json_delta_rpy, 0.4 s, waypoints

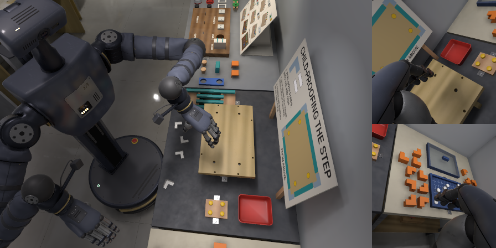R 426 -294 268, 0 0 -100, 100 0 0, 96, tips 15 -12 123, 21 106 124, 4 106 125, -13 107 122, -28 104 102. L 540 108 276, 0 0 -100, -100 0 0, 96, tips 15 12 123, 21 -106 124, 4 -106 125, -13 -107 122, -28 -104 102. Base. Camera 770 -240 1035, -33 41 -85, 84 53 -7

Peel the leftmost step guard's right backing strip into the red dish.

{"right": {"position": {"x": -0.6, "y": 0.8, "z": 0.4}, "rotation": {"roll": -0.1, "pitch": 0.0, "yaw": 0.0}, "thumb": {"thumb_x": 0.0, "thumb_y": 0.1, "thumb_z": 0.0}}, "left": {"position": {"x": -0.7, "y": 0.9, "z": 0.0}, "rotation": {"roll": -0.1, "pitch": 0.0, "yaw": -0.1}}, "base": {"forward": 66.3, "left": 5.1, "turn_left": 9.3}}
